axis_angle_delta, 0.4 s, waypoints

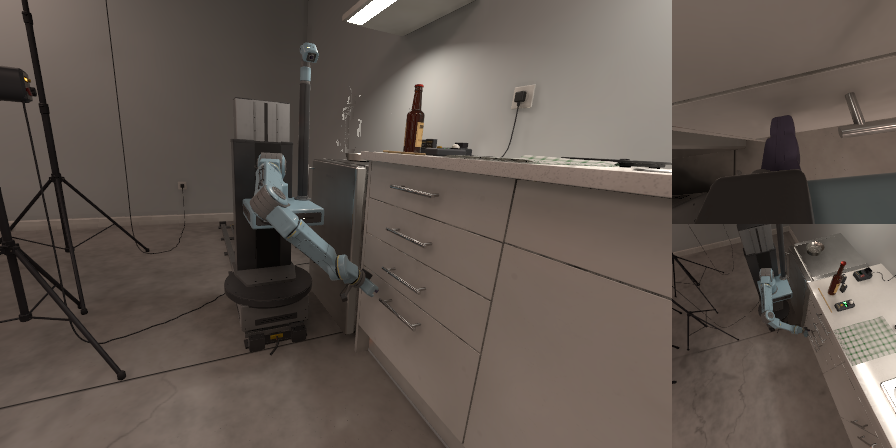R 531 291 216, -1 82 -57, 100 0 -1, 0. Camera 1413 -293 738, -88 40 -25, 41 91 5

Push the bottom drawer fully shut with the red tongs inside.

position: 0.2 -7.6 1.6; rotation: -0.33 -0.71 -0.62 0.2; gripper: 4.0
